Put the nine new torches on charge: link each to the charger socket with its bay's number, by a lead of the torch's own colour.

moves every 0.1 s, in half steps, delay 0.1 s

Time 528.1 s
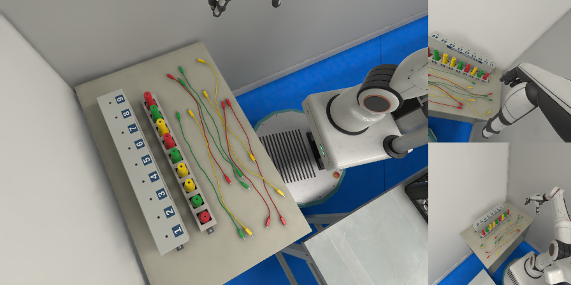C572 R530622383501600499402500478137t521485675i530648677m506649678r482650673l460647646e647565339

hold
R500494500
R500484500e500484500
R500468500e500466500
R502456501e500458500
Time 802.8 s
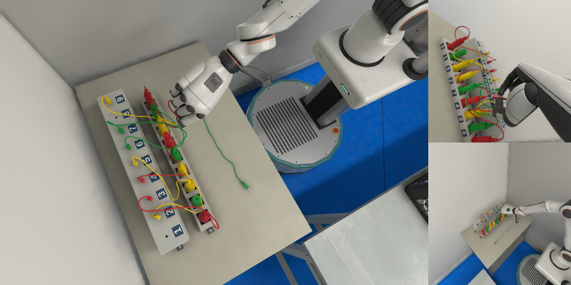C572 R486665326445583504457476413000t524552654i526579657m509564588r486562579l469560572e606549383

R397492517521498526500
R392506512519498524500
R392518507517498523500
R396524502517498523500
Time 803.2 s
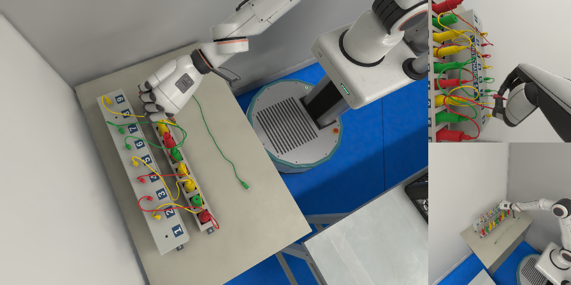C572 R465664330433573514461482410000t525552654i526579657m509564589r486562579l469560572e595556380

R396532500520496522500
R399540499522496522500
R414546498520496522500
R442546497520496522500
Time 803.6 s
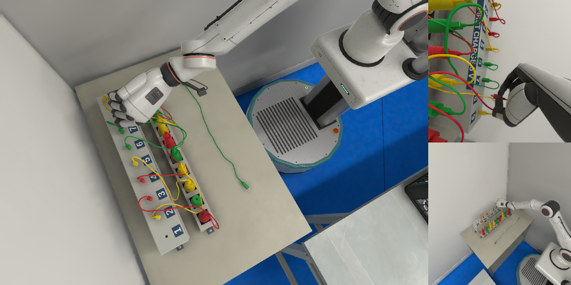C572 R441670330423559523465491407000t525552654i526579657m509564589r486562579l469560572e580571376

R469536498518496517500
R492528499511496510500
R503516499506498506500t503521489i505479487
Rt503522489i505478487
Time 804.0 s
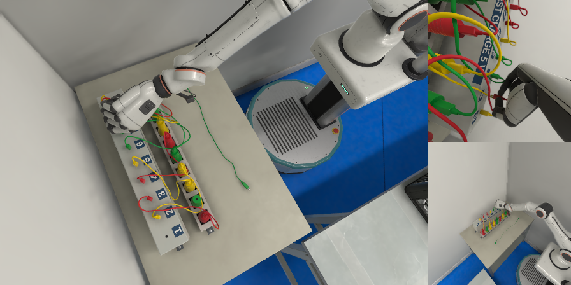C572 R432678330416547528468500405000t525552654i526579657m509564589r486562579l469560572e573582373

Rt503523488i505477486
R502502501
hold
hold
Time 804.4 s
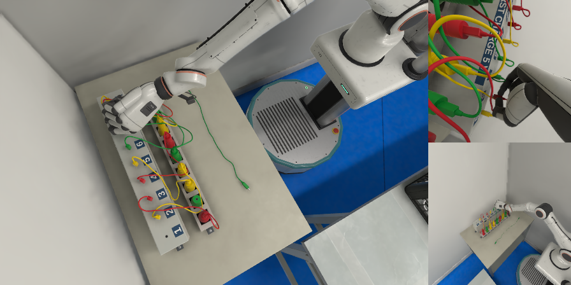C572 R432679330416546528468500405000t524552654i526579657m509564589r486562579l469560572e573583372

hold
R502504501492498504500
R504510499485498507500
R504512501487500506500
R502510501
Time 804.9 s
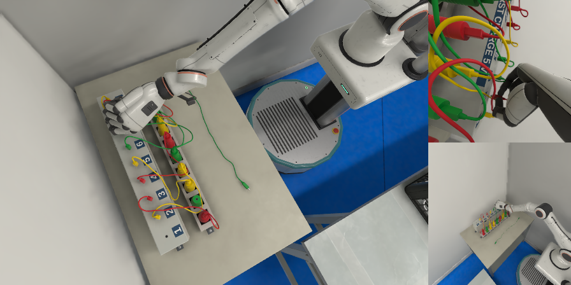C572 R432680330415546525469494405000t524552654i526579657m509564589r486562579l469560572e572584373

R504510501
R504510501
R501508503
R497508501
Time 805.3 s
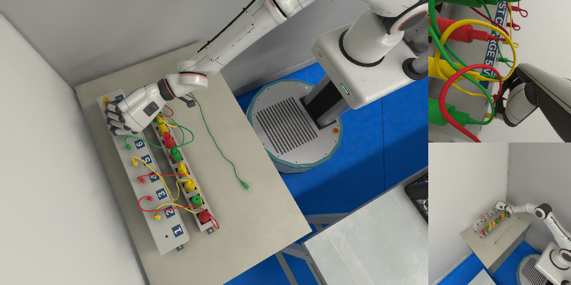C572 R433682329414545524469491405000t524552654i526579657m509564589r486562579l469560572e572585373

R499510502499500502500
R503512503
R504514506500500500500
R502514505500500500500
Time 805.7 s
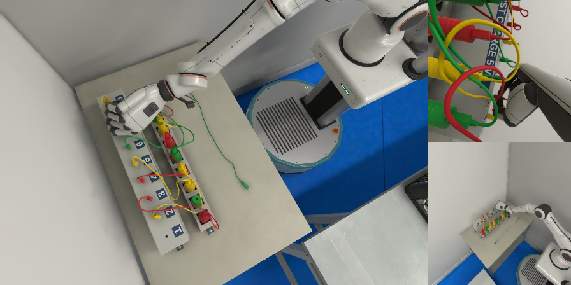C572 R432683329414545523469489406000t524552654i526579657m509564589r486562579l469560572e571586373

R502516505500500500500
R502518505500500500500
R502518507499500502500
R502520507499500502500
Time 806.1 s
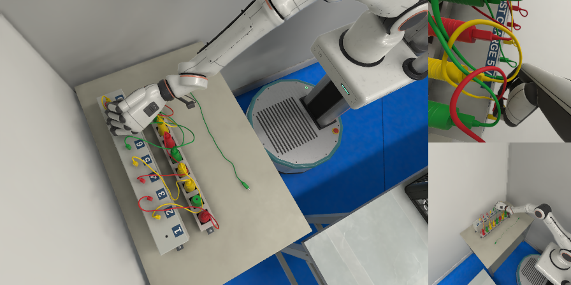C572 R432683329414545522469488406000t523552654i526579657m509564589r486562579l469560572e571587373

R502522507500500500500
R502522507
R502522507
hold
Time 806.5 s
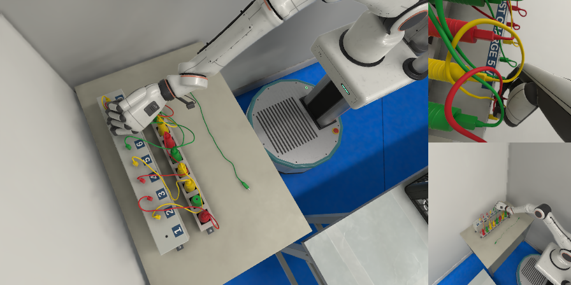C572 R432684330413545521470485406000t523552654i526579657m509564589r486562579l469560572e570587373

hold
hold
hold
R503502503502500501500t505521489i505478486m500499501r500499501l501499501
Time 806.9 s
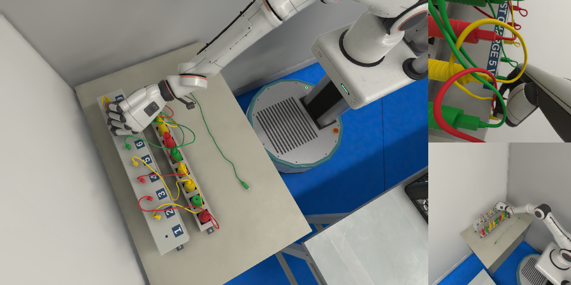C572 R432685330414546521469485406000t523552654i526579657m509564589r486562579l469560572e570588373

R502492501502498501500t503511494i502489492m500498507r500500504l502497503
R502490501t502499499i500502497m500499508r500497507l501498506
R506490500t501494500i499508499m500496511r500497511l501497511
R511484498t500493501i499509500m499499510r500497509
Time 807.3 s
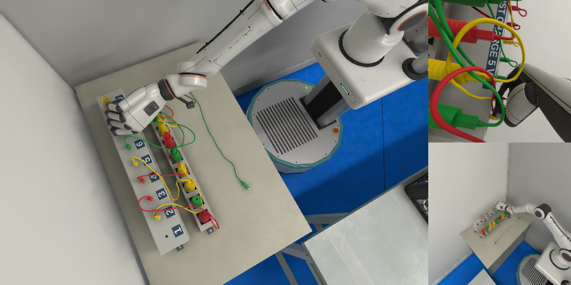C572 R432684330414546521470486406000t524552654i526580656m509563594r486560583l470557575e570587374

R518482496t500493501i499508501r500499507
R525476496t500498501m500501503l500500502
R530474493500500500500m500501502
R528474493497500497500
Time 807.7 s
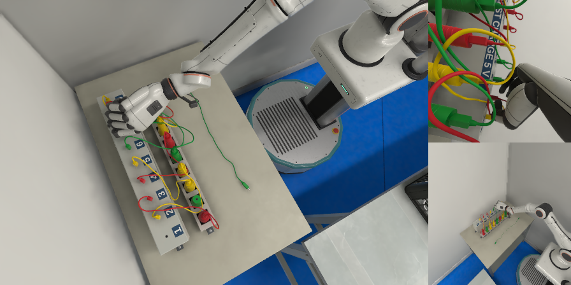C572 R434681329413545521470486406010t524545654i525590657m509561604r486557593l470555584e573583373

R527474495494498494500i500499500
R540464495489498490500i500497500
R558456492484498486500
R580452489481496481500
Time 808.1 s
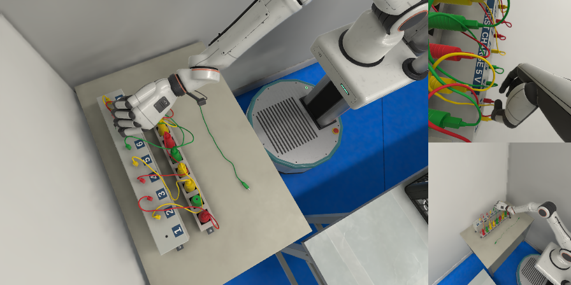C572 R443675327415550518470483406009t524545655i525590657m509562605r486557594l469556584e578575374

R595454488479496476500
R603462489477496473500
R606474486476496471500
R605488483479498469500
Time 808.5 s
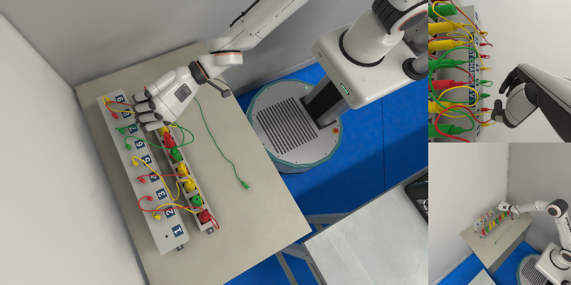C572 R463666324424565506469473409009t524545655i525588657m509562605r486557594l469556584e591560378

R604502481479498468500
R602518474478498465500
R595532471481500464500
R588544465481500462500
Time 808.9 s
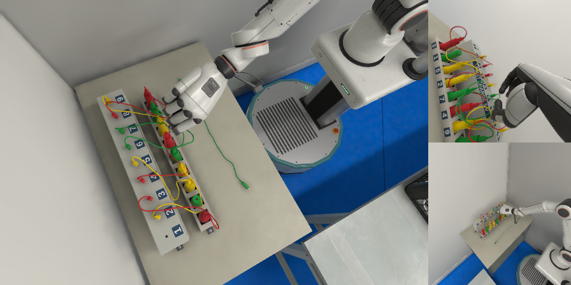C572 R486667319440580493464466413009t524545655i525588657m509562605r486557594l469556584e602552381

R583552461484500461500
R578558457486500461500
R577562455486502461500
R573562455486504459500
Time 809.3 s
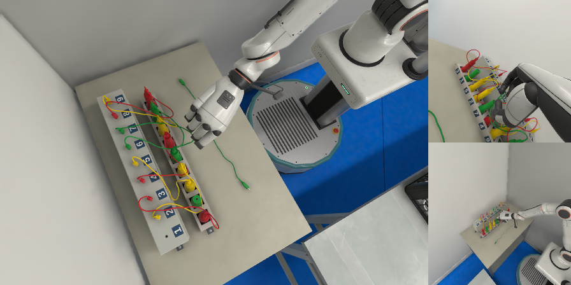C572 R506679310465592484454467418009t524545655i525588657m509562605r486557594l469556584e603552379

R573564453488504460500
R569562454490504461500
R569566452489506458500
R564568454490508456500
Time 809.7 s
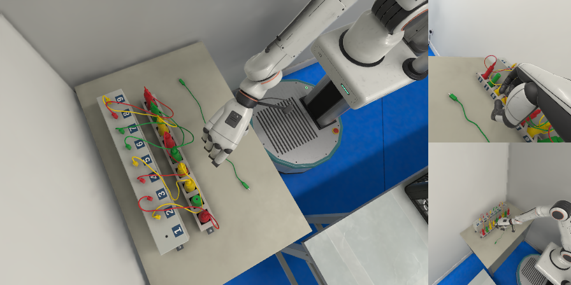C572 R521691300489597477443475421009t524545655i525588657m509562605r486557594l469556584e598556373

R559572457492510457500
R542564470491510463500
R525554483492510468500
R508538496495508477500
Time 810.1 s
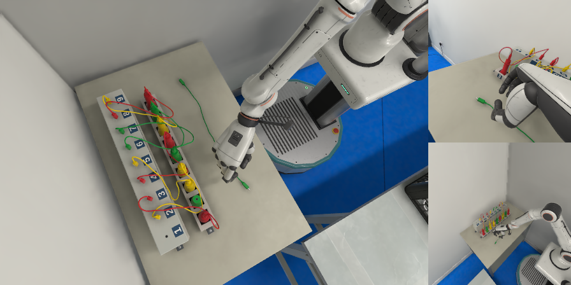C572 R537708289521593471432492427009t524545655i525588657m509562605r486557594l469556584e591566365

R499524502496506486500
R499508504
hold
R501496503500500500500
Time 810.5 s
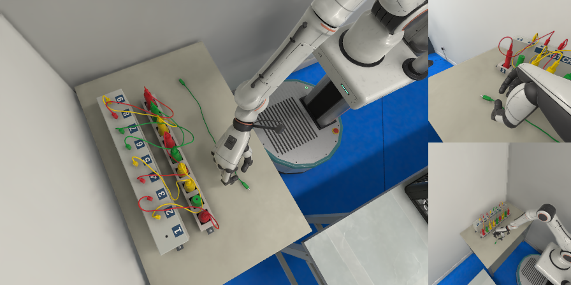C572 R538715289531589467428499430009t524545655i525588657m509562605r486557594l469556584e586571363

hold
hold
R512502485
R523508470500502500500
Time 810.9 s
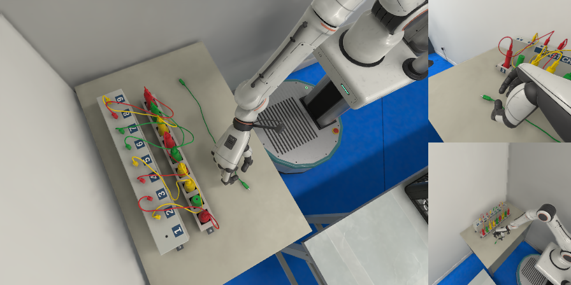C572 R539714289531589467428499430009t524545655i525588657m509562605r486557594l469556584e586571364

R531520464
R527526469497502501500
R517532481
R506534494
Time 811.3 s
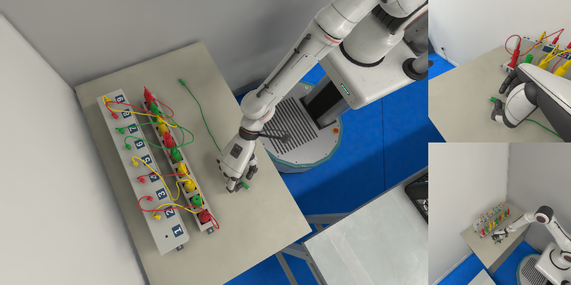C572 R544718282530589467427499431009t524545655i525588657m509562605r486557594l469556584e587573358

R499526502
R501518503
R501508503
hold
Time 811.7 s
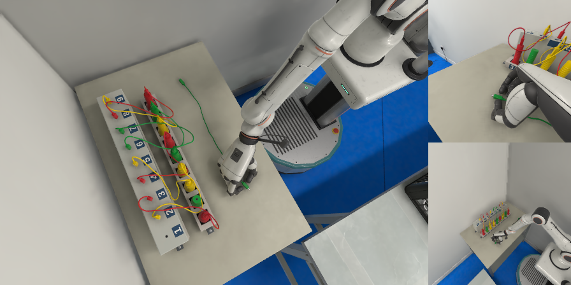C572 R544724281530589466427499431009t524545655i525588657m509562605r486557594l469556584e585578356

hold
Rt499503500i500495500
hold
Ri501495500
Rt500503501i501495500
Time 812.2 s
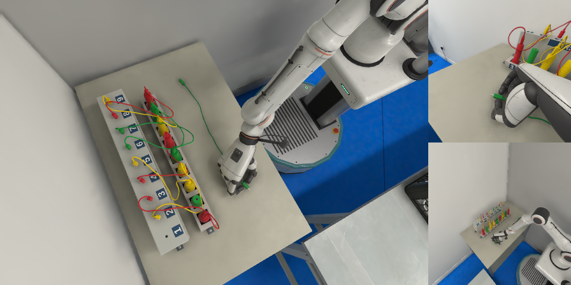C572 R544725281530589466427498431005t525548654i525585657m509562605r486557594l469556584e585578356

Ri501495500
Rt499503501i500494500
Rt499499500i500499499
Rt500507496i501492495m500500498r500500498l501500499
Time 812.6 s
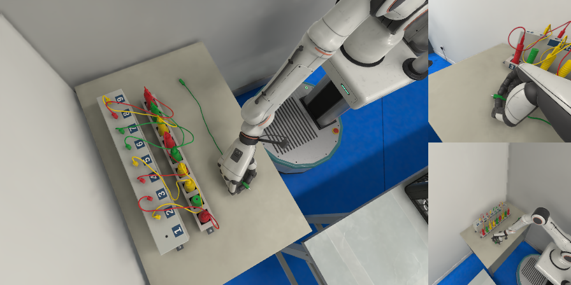C572 R544725281530589466427498431000t525550655i526581657m509562605r486557594l469556584e585578356

Rt501516492i503484490m500499495r500500496l501501496
R501500503t502522488i504479487r500500496
R501500503500500500500m500500495r500500496l501501496
Rt502522489i504479487m500500495r500500496l501501497
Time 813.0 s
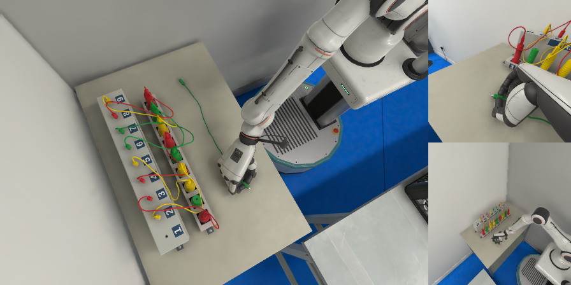C572 R545725281530589466427498431000t525551654i526578656m509561601r486557590l470556581e585578356

Rr500500496l501501497
R501502503i503479487m500500496r500501496l500501497
Rt502522489m500500496r500501496l500501497
hold
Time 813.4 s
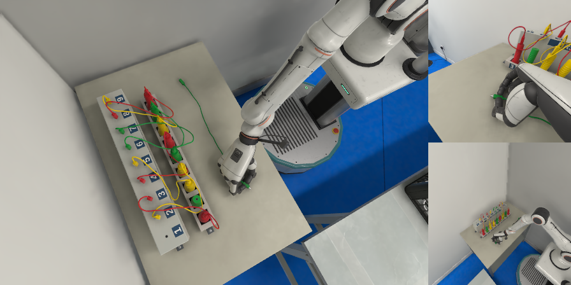C572 R545725281530589466427499431000t525551653i528578656m509561596r486558586l470557578e585578356

R501496503501500503500m500501496r499501496l500501497
R501488503502500507500
R506470500502498513500t503520490i504480488m500501497r499501497l500501497
R513450492502496520500t502516492i503484490m500501497r500502498l500501498
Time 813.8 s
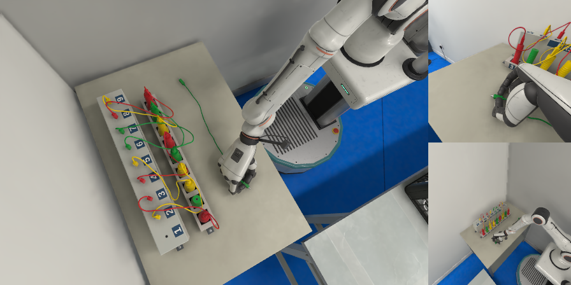C572 R544724281528590467427498432000t525552654i526579657m509562591r486559581l469559573e586577356

R522432478504496527500t501512494i502488493r500502498l500501498
R534422463507494530500t502513494i503487493m500502499
R542418451507492530500t502515493i503485491m500501500r500501499
R547420444507492530500t503518491i504483489l501499501
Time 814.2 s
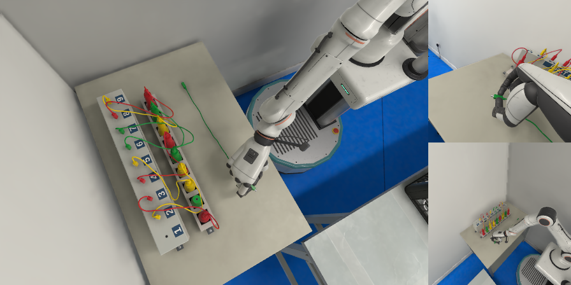C572 R548711276512595470431486429000t525551654i526579657m509564588r486561579l469560571e597566356

R545422444505492527500t503520490i504481488m500500501r499501500
R541424442506490525500t503522488i505479486
R532428445507490523500
R521432450505492523500
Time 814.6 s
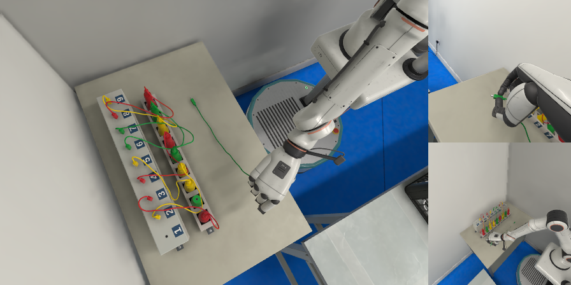C572 R556694264493597475440476424000t525551654i526579657m509564589r485561579l469559572e613556356

R505434455505492523500t503520490i504481488
R488440462507494523500t503519490
R470444464507494523500t502515493i503485491m500500499r500501499l500501499
R455452472509496522500t502510495i502489494m500501498r500501498
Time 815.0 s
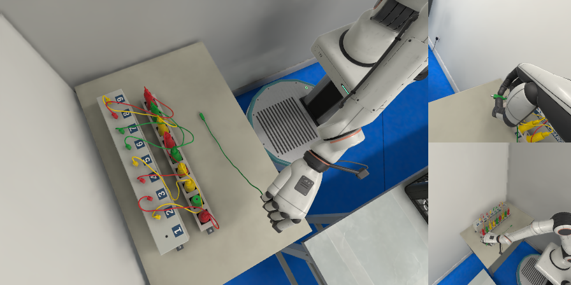C572 R557680254477595479449470420000t525552654i526579657m509564589r485561579l469559572e620552357

R436456476511498525500t501510496m500500499r500501499
R426460481511498525500t502512495i503488494l501499500
R417462484512498527500t502514494i502486492m500499501r500500501l501499501
R410466486512500527500t502516492i502484490
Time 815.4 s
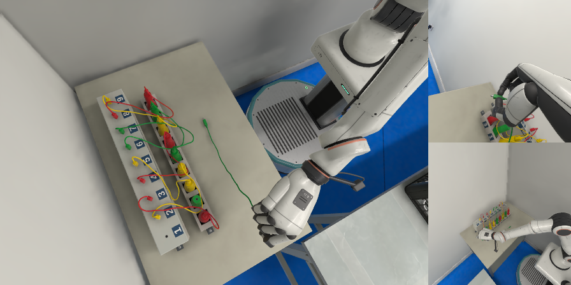C572 R545672248464592484455468416000t525551654i527579657m509565587r486562578l468560571e619554355

R403470486514502526500t503519491i503482489m500500501
R397476486516502527500t503521489i504480487
R395486487518500527500t503522488i505479486
R390498488519502530500
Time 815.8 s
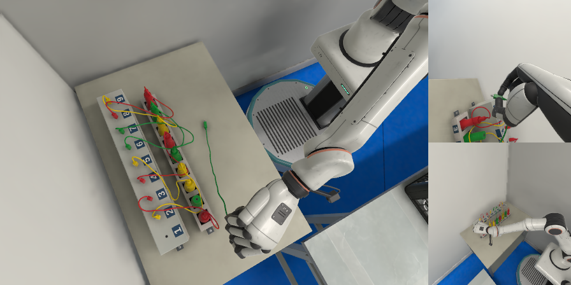C572 R521665244446584495462470413000t525551654i526579657m509564588r486562579l468560572e613560350

R392508488522504529500
R392518488524504529500
R394526489526504530500
R404538490528504529500
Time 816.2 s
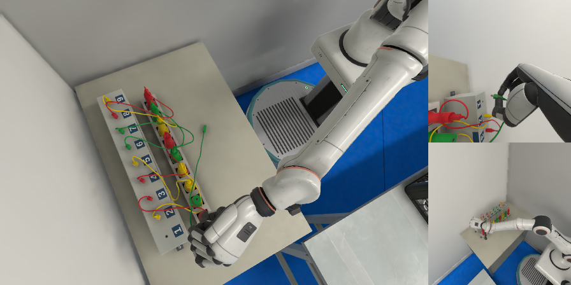C572 R500665241432573507465477409000t525552654i526579657m509564589r486562579l468560572e603574341

R420544492531504527500
R447548494530504523500
R472542497527504520500
R492532497518502515500
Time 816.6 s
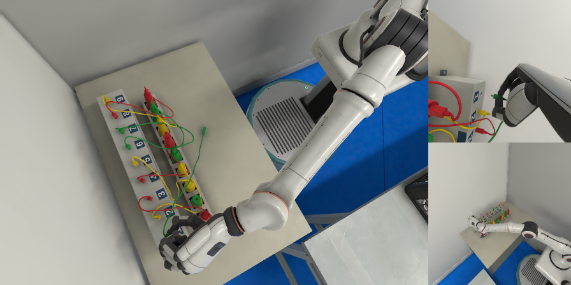C572 R479675240420554526465494407000t525552654i526579657m509564589r486562579l468560572e596595331

R502520501512500508500
R503506503505500504500t503520490i504480488
R501500504t502516492i503484490m500500499r500501499l500500499
Rt502512494i502488493m500501498r500501498l500501499
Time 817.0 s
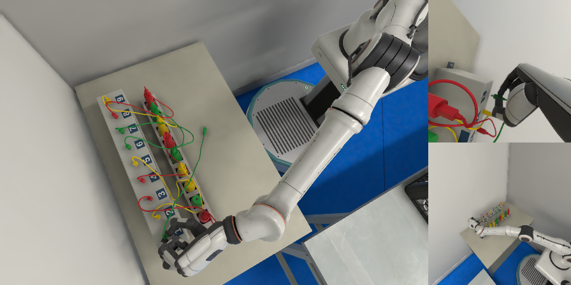C572 R478679240417546533464501407000t525551654i526579657m509564589r486562579l468560572e596603328

Rt502509496i502490495
Rm500500501r499500500l501500500
Rl501499501
hold
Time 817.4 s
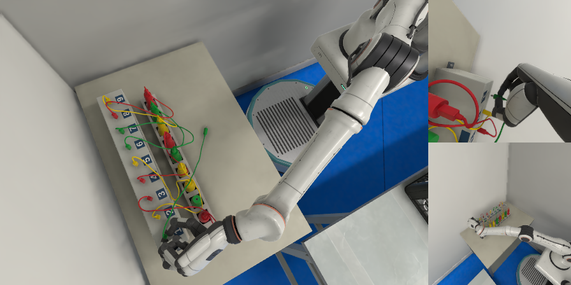C572 R478680240417546533464501407000t525551654i526579657m509565587r486562578l468560571e596603328

hold
R501496504
hold
hold
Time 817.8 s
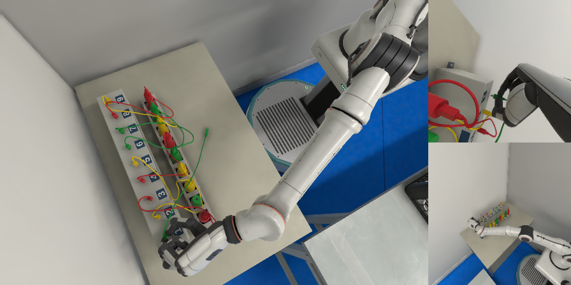C572 R478680240417546532464501407000t525551654i526579657m509564588r485562579l468560572e596603328

hold
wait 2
R501502503495500509500
R503508499490500516500
R503512499492500510500t501511495i502489494r500499501
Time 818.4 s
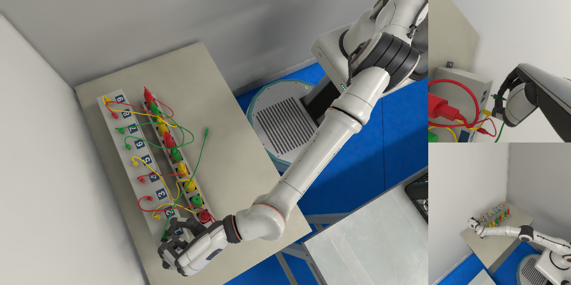C572 R478680240416544532464498407000t525551654i526579657m509564588r485562579l468560572e596603328

R502508501t502513494i503487493
R503504503499500502500t502516493i503485491
R505506504t501511495i502488493r500501499
R501504503t501509496i501490495
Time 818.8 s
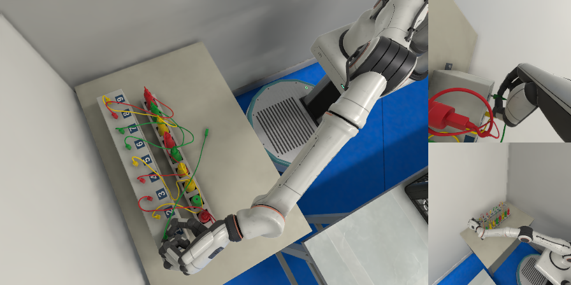C572 R478682239414542530464493407000t525551654i527579657m509564589r485561579l468559572e596605328

R495504502
R497508503498500499500
R502508505496500501500t502512495i503488493
R504508506t503514493i503486491
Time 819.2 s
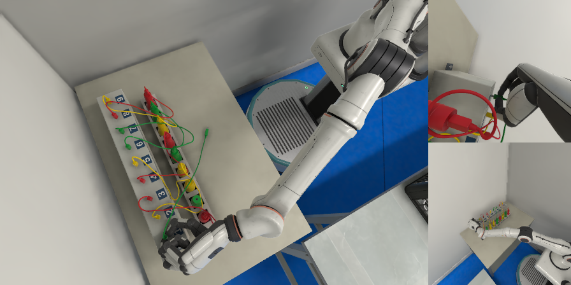C572 R477683239414541530464493407000t524551654i526579657m509564589r485562579l468559572e596606327

Rt503516492i503484490
Rt503519491i503482489
Rt504521489i504480487
Rt504522489i505479486
